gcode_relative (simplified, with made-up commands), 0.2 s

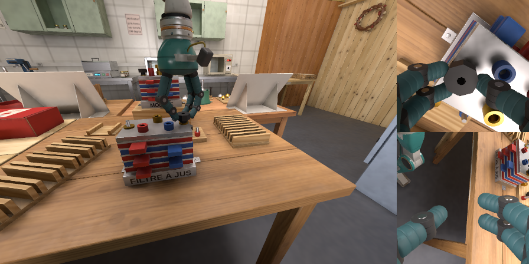R 296 -223 280, -10 73 -68, 55 61 57, 30, tips 0 -24 145, 12 23 147, -12 23 146. L 444 223 150, 0 0 -100, -95 31 0, 22, tips 0 20 145, 12 -22 147, -12 -17 146. Base. Head 28 27. Camera 189 43 253, 79 42 -45, 47 -88 0

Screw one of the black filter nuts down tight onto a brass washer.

T1 G91 G1 X0.0 Y0.0 Z0.0 A0.0 B0.0 C0.0 S30.0
T2 G91 G1 X0.4 Y0.2 Z0.0 A0.0 B-0.1 C-12.0 S7.4
